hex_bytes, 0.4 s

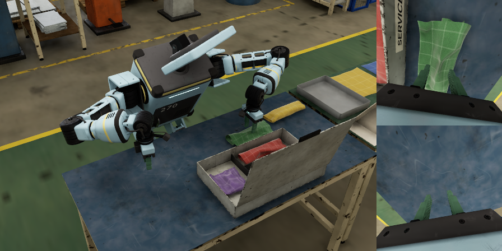R -176 1101 1193, 0 100 0, 30 0 -96, 39. L 301 1212 1571, -2 100 4, -51 -5 86, 45. Base. Camera 1272, -1 61 80, 100 1 0

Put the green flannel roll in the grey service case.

800800800800800800A627F78726F27FA7FB8028BB800800800
